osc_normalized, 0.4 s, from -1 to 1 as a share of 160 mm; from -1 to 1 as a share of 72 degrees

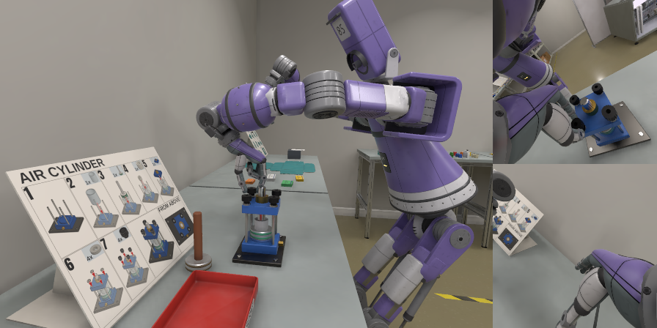R 496 -80 339, 0 0 -100, 100 0 0, 96, tips 15 -12 123, 21 106 124, 4 106 125, -13 107 122. L 509 245 161, 0 -1 -100, 100 2 0, 9, tips 17 -30 124, 16 -64 125, 7 -45 62, -10 -43 56. Base. Camera 505 1025 350, 2 -99 -16, -100 -2 0

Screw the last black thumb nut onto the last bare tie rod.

[0.000, 0.000, 0.000, 0.000, 0.000, 0.000, -1.00, 0.000, 0.000, 0.000, 0.000, 0.000, 0.000, 0.000, 0.000, 0.000, 0.000, 0.000, 0.000, -0.005, -0.001, 0.024, 0.003, 0.002, 0.403, 0.71, 0.008, 0.057, 0.010, -0.004, -0.047, 0.010, 0.000, 0.000, 0.000, 0.000, 0.000, 0.000, 0.000, 0.000, 0.000]
